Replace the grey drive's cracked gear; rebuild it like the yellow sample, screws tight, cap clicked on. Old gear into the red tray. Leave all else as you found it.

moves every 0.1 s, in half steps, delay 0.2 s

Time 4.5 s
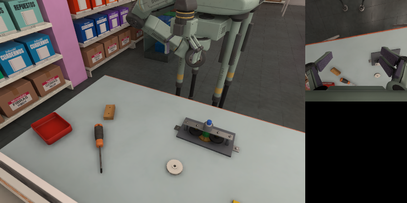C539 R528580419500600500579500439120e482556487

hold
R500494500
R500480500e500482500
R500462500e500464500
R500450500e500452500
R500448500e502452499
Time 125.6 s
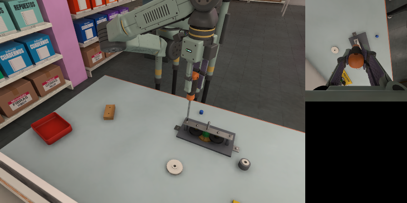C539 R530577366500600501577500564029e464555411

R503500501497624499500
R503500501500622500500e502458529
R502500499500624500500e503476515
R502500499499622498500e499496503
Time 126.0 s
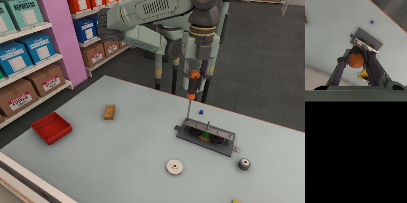C539 R531576366500600500599500486029e464545418

R502500499499622498500e499504498
R501498497499622498500e501498502
R501498497500626500500e503496501
R501500497500624500500e501502497
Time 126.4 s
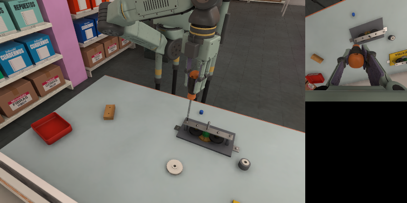C539 R531577366501600500553499415029e464544419

R501500497500624500500e501500497
R499500498500622500500e501496502
R499500498500624500500e500500500
R499500498499626498500e500502500
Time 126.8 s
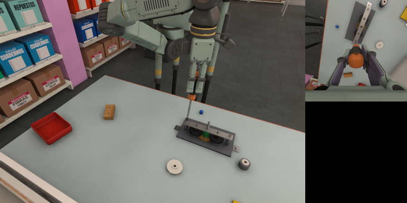C539 R531576365500600499469500405029e464543419

R499500498499624498500e499498503
R497500499500626500500e498500501
R497500499500624500500e499502498
R497500499500622500500e499498503
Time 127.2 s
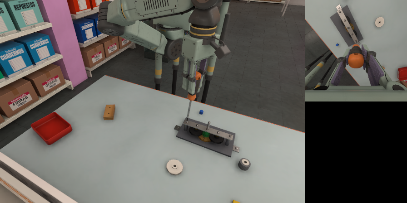C539 R531576365500600499406500465029e464544419

R498498501500624500500e499498503
R498498501500626500500e500502500
R498500501500618500500e500496504
R498508501500572500500
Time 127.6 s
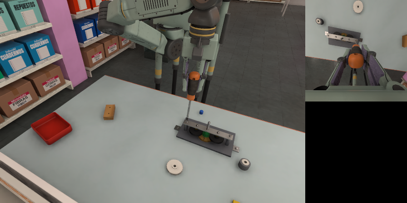C539 R531576365500600499413500550029e464544419

R498510501500522500500
R500508500500456500500
R502504499500406500500
R503502498500382500500e496540472
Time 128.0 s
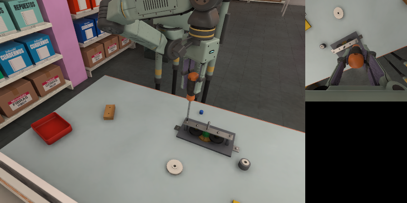C539 R530578365499600499439500579029e463544419

R503502498500378500500
R502502499500376500500e499534477
R503502501500376500500e500522486
R503502501500378500500e501504497
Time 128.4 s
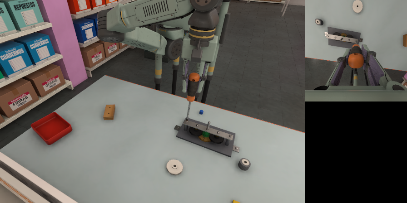C539 R531578365500600499400500508029e463552414

R503502501500374500500e500500500
R501502502501374502500e500500500
R501502502500378500500e500500500
R501502502500376500500e499504498
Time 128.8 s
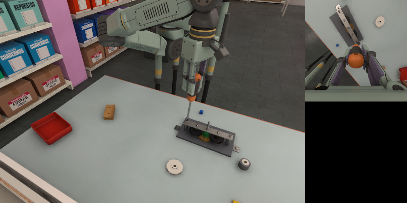C539 R531578365501600499430500429029e463553413

R501502502500378500500e500500500
R499502503500376500500e500494504
R499502503500376500500e500502500
R498502501498374501500e498500501
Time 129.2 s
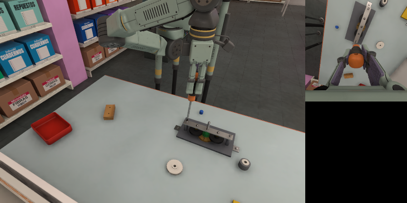C539 R532578366501600500510500400029e463553413

R498502501498376501500e499496503
R497502499500374500500e498498501
R497502499500378500500e498500501
R497502499500376500500e500500500
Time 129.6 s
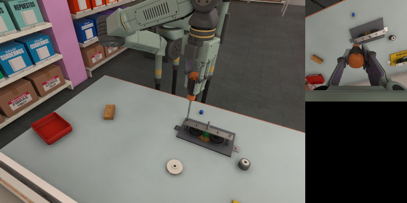C539 R531578366501600500584500445029e463553413

R497502499498376501500e499506498
R497502499498378501500e500520488
R499502498500386500500e500508496
R499502498500426500500
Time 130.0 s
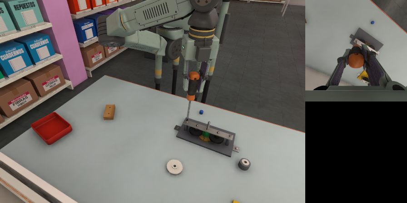C539 R531578366500600500595500530029e463554412

hold
hold
R500502500500500500500
hold
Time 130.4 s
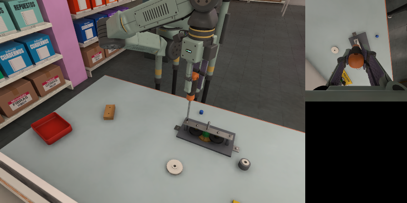C539 R530578366500600500574500568029e463555412

R500500500
R500494500
R499488498500504500500
R492488495500516500500
R484494489500534500500
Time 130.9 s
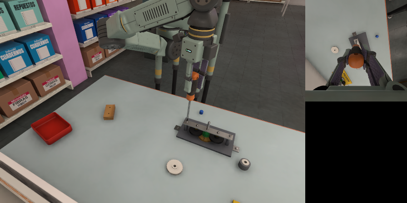C539 R530577366500600500574500567029e463554412

R469498482500560500500
R457500473500582500500
R448500467498600501500e488468536
R444500465498608501500e492466536
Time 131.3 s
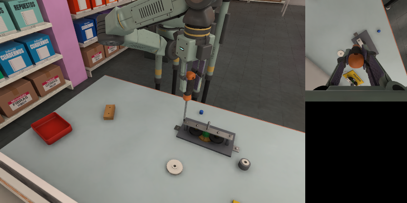C539 R525576362500600501594500534029e462551416

R444502465498612501500e495468532
R443502463499610498500e497474528
R443502463499610498500e497488514
R443502463500610500500e497502502
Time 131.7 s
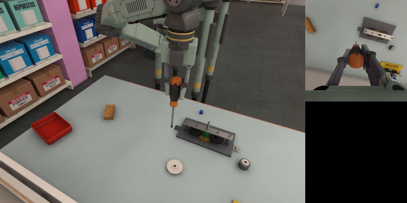C539 R513576355500600500591500458029e461544422

R444506465500608500500
R443506463498608501500e500500500
R438504464500612500500e498508497
R437504465500612496500
